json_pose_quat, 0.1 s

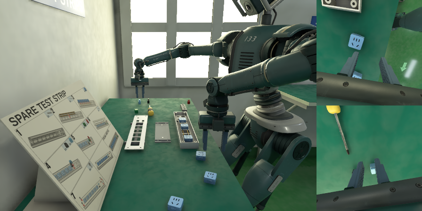R 525 -467 65, 0 1 -100, 100 3 0, 26. L 305 230 59, 0 0 -100, -98 22 0, 50. Base. Camera 571 831 402, -12 -95 -30, -99 13 0
{"right": {"position": [0.525, -0.467, 0.065], "rotation": [0.003, -0.695, -0.719, -0.001], "gripper": 0.026}, "left": {"position": [0.305, 0.230, 0.059], "rotation": [0.001, -0.624, 0.781, 0.002], "gripper": 0.050}, "base": [0.000, 0.000, 0.000]}

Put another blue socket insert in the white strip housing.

{"left": {"rotation": [0.001, -0.624, 0.781, 0.001]}, "base": [0.005, 0.006, -0.082]}
